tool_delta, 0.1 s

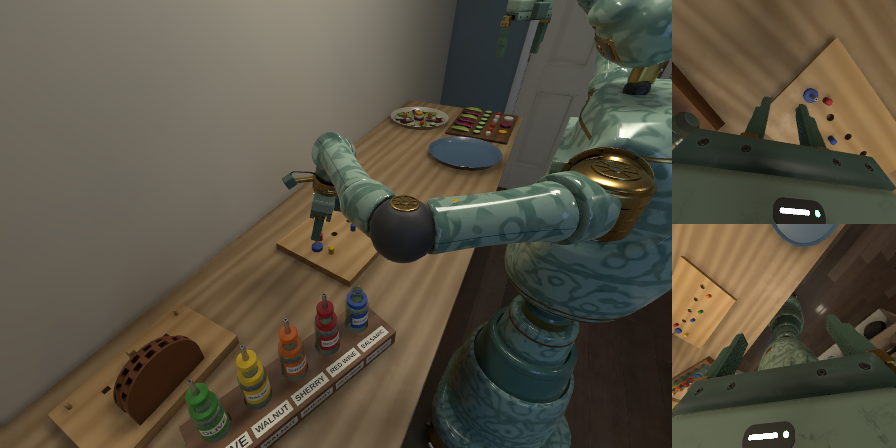R 496 191 1015, 0 100 0, 93 0 36, 110. L -58 509 638, -23 97 1, 7 1 100, 36. Base. Camera 653, -1 61 79, 100 2 0

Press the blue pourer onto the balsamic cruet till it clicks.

R500500500500500500500 L501541526498499507500 B500500500
